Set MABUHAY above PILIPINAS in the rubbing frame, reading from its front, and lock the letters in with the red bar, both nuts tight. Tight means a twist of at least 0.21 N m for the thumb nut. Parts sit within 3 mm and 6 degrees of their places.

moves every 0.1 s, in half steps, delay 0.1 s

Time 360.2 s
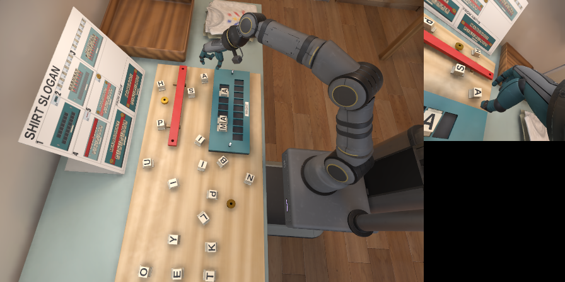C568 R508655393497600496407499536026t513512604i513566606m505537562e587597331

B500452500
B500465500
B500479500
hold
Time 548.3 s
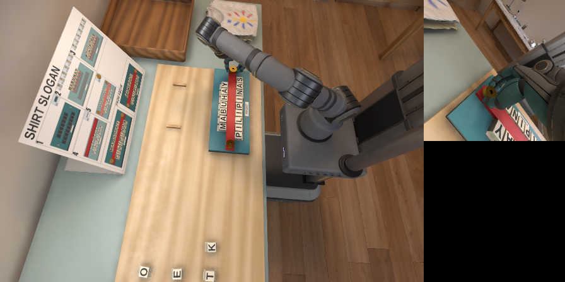C568 R530665391500600499596500529026t513519605i520559605m505557605e565610330

R500498500502376500500i500499500
R500498500500374500500t500499500i500499500m500502500
R500498500500374500500i500500501m500503500e616424490
R500498500500374500500i500501501
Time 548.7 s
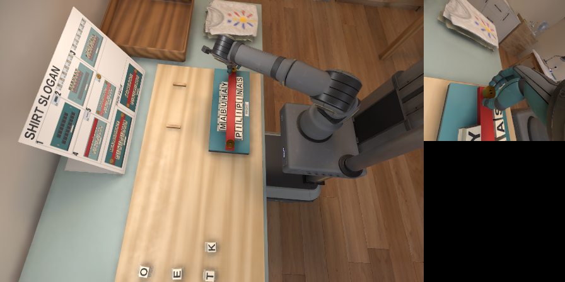C568 R530664391500600500548500588029t512517605i520559605m505560605e582598324

R500498502500376502500i500501500
R500502500500378502500i500501500e618446552
R500506500500380500500e599464544
R500506498500388500500
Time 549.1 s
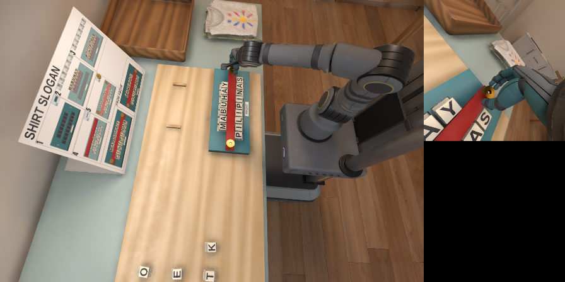C568 R530665391500600499474501596031t512517605i520561605m505561605e603587332

R498502500500396500500
R498498502500408502500
R498498504500418502500
R498498504500426502500
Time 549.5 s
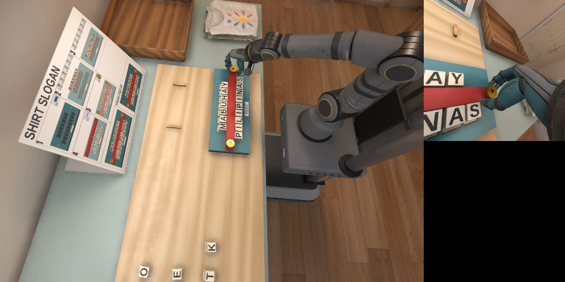C568 R530665390500600499424500565031t512517605i520561605m505561605e612585338

R500500502500428500500
R500500502500424500500
R500500502500416500500
R498500502500402500500
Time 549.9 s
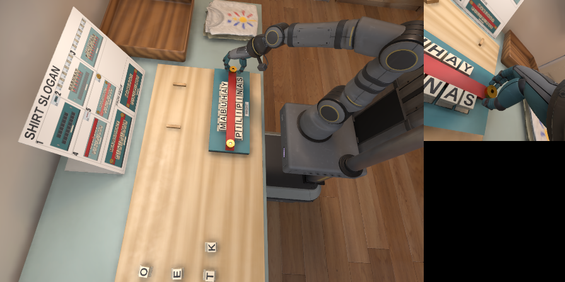C568 R530665390500600499405501530031t512517605i520561605m505561605e614585344

R496498502500388502500
R496498502500378502500
R498498502500374502500
R500500502500374500500
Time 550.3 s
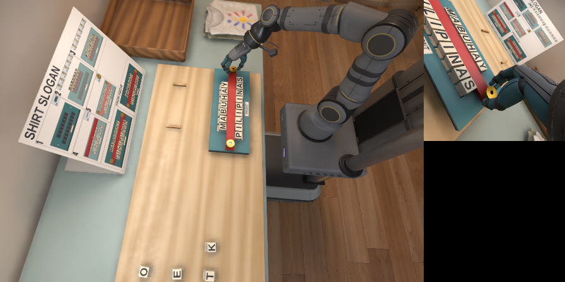C568 R530665391500600500412500453031t512517605i520561605m505561605e603587356

R500500502500374500500e436536581
R500500502500376500500
R500500502498376500500
R500500500500376500500
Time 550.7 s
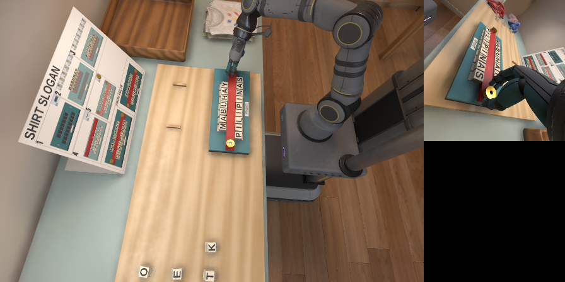C568 R530665391500600500470500405031t512517605i520561605m505561605e592594369

R498502500500376500500
R498500498500376500500
R500500500500378498500
R500500500500394498500
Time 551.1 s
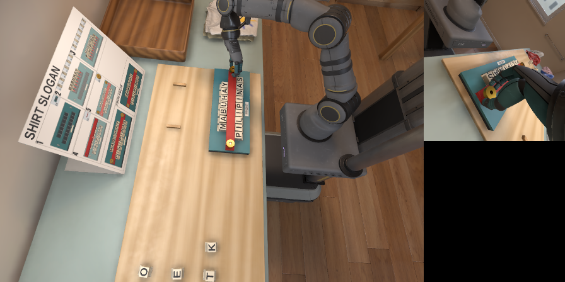C568 R530665391499600499537500407031t512517605i520561605m505561605e584600374

R500500500502414500500
R498500498502448500500
hold
R500500500500494500500
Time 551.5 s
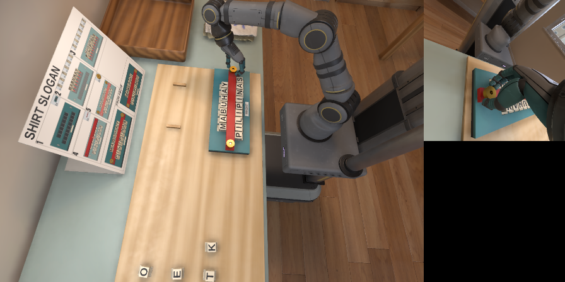C568 R530665391500600500576500435031t512517605i520561605m505561605e578604374

hold
R500498500500500500500
Rt500503500i500498500m500498500
Rt500506500i500495500m500495500
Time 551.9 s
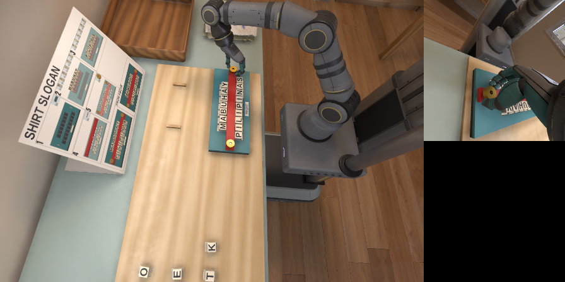C568 R530665391500600500577500436031t512518605i520561605m505561605e578604374

R500500502500502500500i500495500
R500500502500504500500t500505500i500495500m500495500
R500500502500506500500t500499500m500495500
R500500500500508500500t501501500i500499500m500499500
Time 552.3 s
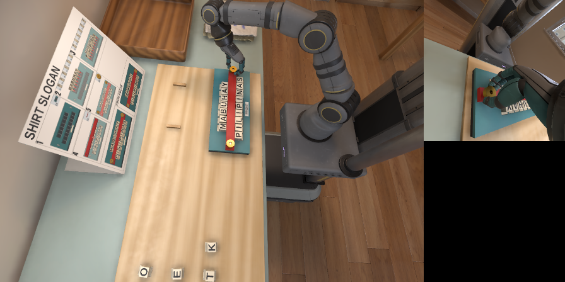C568 R530665391500600500576500435023t512521605i520557606m505556606e577604374

R500500500500514500500t501506499i500497499m500499499
R500500502500530500500t501511497i499495498m500497498
R500500502500552500500t501509498i499496499m500497499
R500500500500582500500t502509498i499496499m500497499
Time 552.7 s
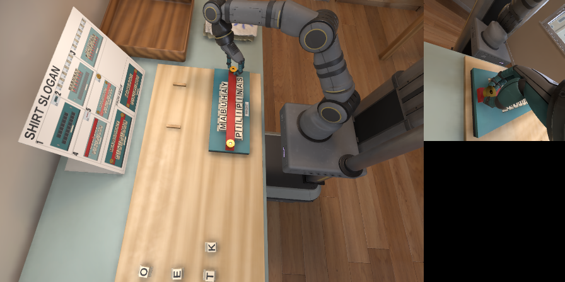C568 R530665391500600500563500422021t511522604i520556605m505556605e579603374

R500498500500608500500i499495499
R500498500500624500500t503509498m500496499
R502498500500628500500
R502498500500628500500
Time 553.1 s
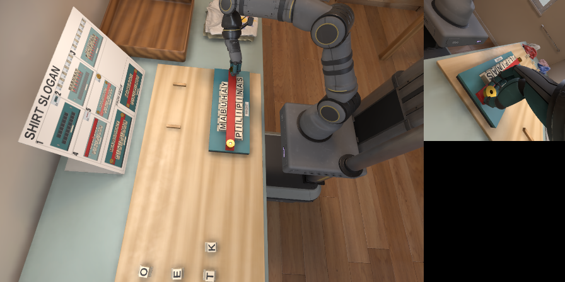C568 R530665391500600500508500400021t511522604i520555605m505555605e585599374

R502498500498628500500m500497499
R502498502498630500500
R502500500500630500500
R502500500500630500500
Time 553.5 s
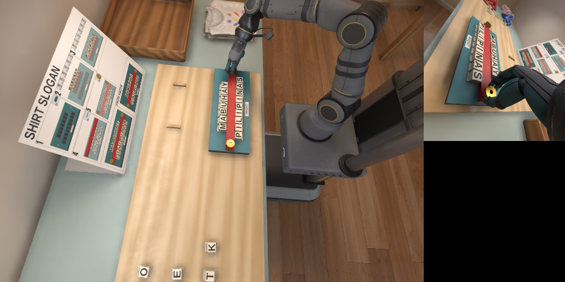C568 R530665391500600500434500425021t511522604i520556605m505555605e597590365

R502500500500628500500
R502500500500626500500
R502500500502622500500
R502500500502608500500
